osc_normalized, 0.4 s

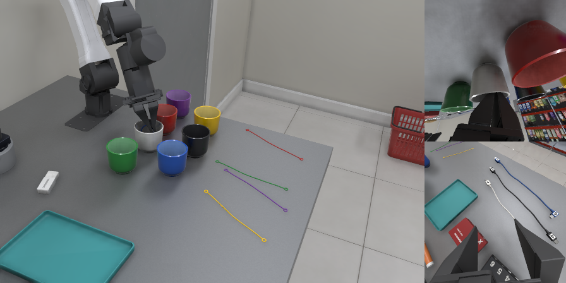R 339 -356 120, 48 50 -72, 77 -63 8, 75. L 267 218 41, 46 -27 -84, 78 58 24, 1. Camera 681 -533 569, -29 79 -53, 92 38 8

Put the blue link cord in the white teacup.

[0.000, 0.000, 0.000, 0.000, 0.000, 0.000, -1.00, 0.000, 0.000, 0.000, 0.000, 0.000, 0.000, 0.56]
